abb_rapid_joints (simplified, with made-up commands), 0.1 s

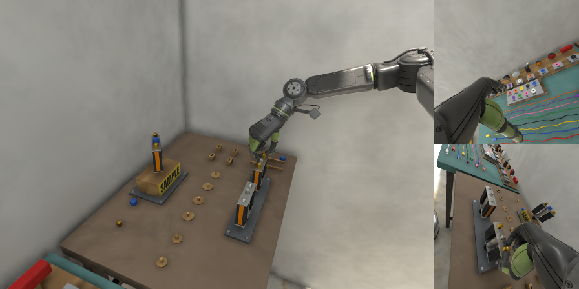R joints 62 103 -83 92 132 -49 -66, 339 -531 107, 0 1 -100, 81 59 0, 5, tips 18 32 107, 18 60 108, 6 44 74, -10 40 66, -22 40 59. L joints 86 54 -43 97 68 -103 31, 511 319 382, 0 0 -100, -100 0 0, 96, tips 15 12 123, 21 -106 124, 4 -106 125, -13 -107 122, -28 -104 102. Torso joints 437. Base. Camera 401 137 547, 11 -85 -52, -99 -14 3
T_ROB_R: MoveAbsJ [62.1,102.9,-82.7,92.5,131.7,-48.8,-66.2], v10, fine, tool0;
T_ROB_R: g_MoveTo 4.6;
T_ROB_R: Set_thumb [18.0,32.4,106.8];
T_ROB_R: Set_index [18.4,60.4,108.0];
T_ROB_R: Set_middle [6.0,43.6,74.0];
T_ROB_R: Set_ring [-10.0,40.4,66.1];
T_ROB_R: Set_little [-21.8,39.5,59.4];
T_ROB_L: MoveAbsJ [85.8,53.8,-43.1,97.2,68.1,-103.5,31.1], v10, fine, tool0;
T_ROB_L: g_MoveTo 96.0;
T_ROB_L: Set_thumb [15.0,12.0,123.1];
T_ROB_L: Set_index [21.1,-105.6,124.2];
T_ROB_L: Set_middle [4.0,-106.2,125.3];
T_ROB_L: Set_ring [-12.5,-106.9,121.5];
T_ROB_L: Set_little [-28.1,-104.4,102.2];
Set_torso [437.4];
Set_base [0.0,0.0,0.0];

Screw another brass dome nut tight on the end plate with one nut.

T_ROB_R: MoveAbsJ [62.0,102.8,-82.7,92.5,131.7,-48.8,-66.2], v10, fine, tool0;
T_ROB_R: g_MoveTo 4.2;
T_ROB_R: Set_thumb [17.0,30.1,106.7];
T_ROB_R: Set_index [18.4,55.4,108.0];
T_ROB_R: Set_middle [5.7,43.2,74.0];
T_ROB_R: Set_little [-21.7,39.5,59.5];
